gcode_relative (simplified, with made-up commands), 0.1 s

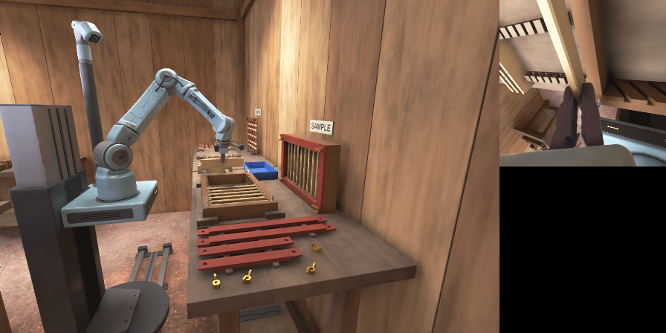R 520 125 145, -1 37 -93, 1 -93 -37, 6. Base. Camera 405 -1053 391, 20 95 -23, 98 -21 0

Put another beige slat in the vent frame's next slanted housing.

G91 G1 X2.4 Y-23.3 Z-0.4 A2.0 B0.1 C-0.4 S0.1
